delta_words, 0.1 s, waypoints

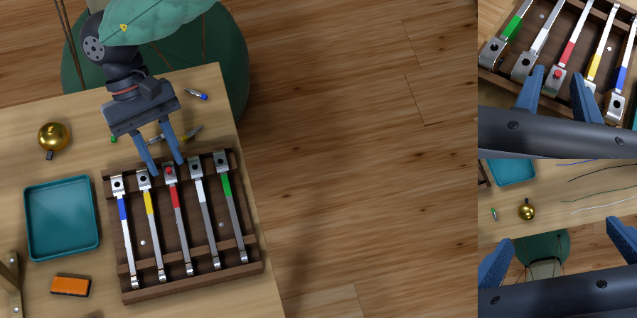R -452 802 504, 0 100 0, -97 0 -23, 110. L -159 1012 488, 33 68 -65, -89 0 -46, 32. Camera 1071, -4 90 44, 100 4 0

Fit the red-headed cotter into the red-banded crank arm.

R right 0 tipaway 0 L tipaway 0 open 1
